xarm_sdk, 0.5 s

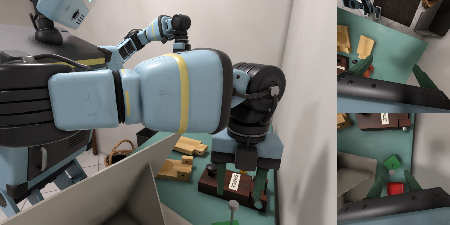R 642 -106 1013, 0 1 -100, 100 7 0, 55. L 343 490 1176, 0 0 -100, 0 100 0, 110. Base. Camera 622 -435 1283, -33 88 -33, 94 35 -1
right.set_servo_cartesian([641.9, -105.6, 1013.2, 179.8, -0.3, 94.2])
right.set_gripper_position(428)
left.set_servo_cartesian([343.1, 490.0, 1175.7, 180.0, 0.2, -179.9])
left.set_gripper_position(850)
base.move(0.0, 0.0, 0.0)

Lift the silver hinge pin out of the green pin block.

right.set_servo_cartesian([636.0, -105.2, 1001.6, 179.2, 0.2, 94.9])
left.set_servo_cartesian([344.5, 479.5, 1156.6, 180.0, 0.2, -187.7])
